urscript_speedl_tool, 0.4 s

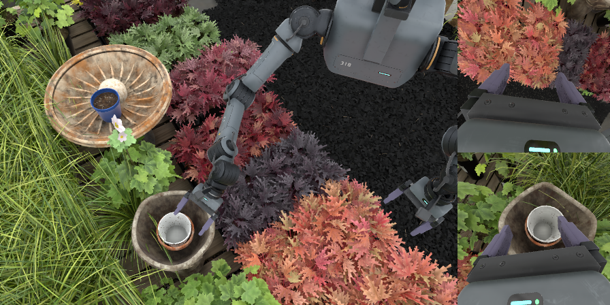R -127 1223 448, -55 66 -51, -79 -21 58, 94. L 464 994 382, -27 96 -5, -56 -12 82, 94. Camera 2287, 0 87 50, 100 0 0

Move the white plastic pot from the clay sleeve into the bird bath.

speedl(in_tool([-0.026, -0.030, 0.108, 0.01, 0.00, -0.01]), a=5) # right
rq_move(123) # right
speedl(in_tool([0.000, 0.000, 0.000, 0.00, 0.00, 0.00]), a=5) # left
rq_move(0) # left
